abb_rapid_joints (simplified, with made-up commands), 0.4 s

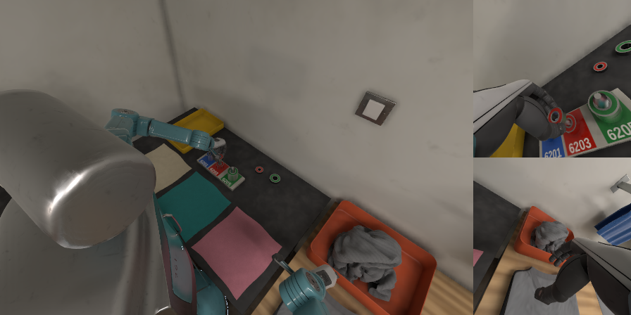R joints 101 43 -119 120 -140 64 -84, 470 -170 177, 0 0 -100, 100 0 0, 60, tips 15 9 124, 21 84 125, 4 84 125. L joints -8 69 -12 118 22 -70 81, 386 455 99, 0 0 -100, -78 -63 0, 32, tips 15 -23 124, 21 -70 126, 4 -70 125. Torso joints 378. Base. Camera 205 -214 903, 24 60 -76, 93 -36 1
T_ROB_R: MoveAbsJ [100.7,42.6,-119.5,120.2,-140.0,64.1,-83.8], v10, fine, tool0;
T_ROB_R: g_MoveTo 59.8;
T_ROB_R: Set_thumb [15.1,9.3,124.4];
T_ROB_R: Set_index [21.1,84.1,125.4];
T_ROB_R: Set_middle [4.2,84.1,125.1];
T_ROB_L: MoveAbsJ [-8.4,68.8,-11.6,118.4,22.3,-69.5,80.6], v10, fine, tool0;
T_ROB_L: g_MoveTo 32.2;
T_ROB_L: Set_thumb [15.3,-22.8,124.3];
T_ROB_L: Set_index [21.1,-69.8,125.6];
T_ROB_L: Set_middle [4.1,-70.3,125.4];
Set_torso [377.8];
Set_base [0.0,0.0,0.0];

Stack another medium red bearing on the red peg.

T_ROB_R: g_MoveTo 59.9;
T_ROB_R: Set_thumb [14.8,8.8,124.2];
T_ROB_R: Set_index [21.0,83.8,125.2];
T_ROB_R: Set_middle [4.2,83.9,125.1];
T_ROB_L: MoveAbsJ [-7.9,67.8,-12.3,117.4,21.5,-69.0,80.1], v20, fine, tool0;
T_ROB_L: g_MoveTo 17.7;
T_ROB_L: Set_thumb [16.3,-40.4,120.3];
T_ROB_L: Set_index [20.4,-58.8,123.1];
T_ROB_L: Set_middle [4.4,-63.4,123.5];
Set_base [0.0,0.1,0.0];
